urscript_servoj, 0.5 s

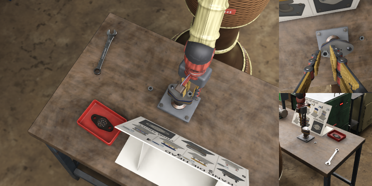R joints 12 23 42 87 0 28 -165, 561 -107 136, 0 0 -100, -44 -90 0, 24. Torso joints 371. Camera 1139 -167 1356, -41 -8 -91, -15 99 -2
servoj([0.2012, 0.4053, 0.7333, 1.5206, 0.0004, 0.4806, -2.8821])
rq_move(208)
set_torso([0.371])

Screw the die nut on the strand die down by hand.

servoj([0.2002, 0.4067, 0.7318, 1.5190, -0.0027, 0.4852, -2.9133])
rq_move(235)
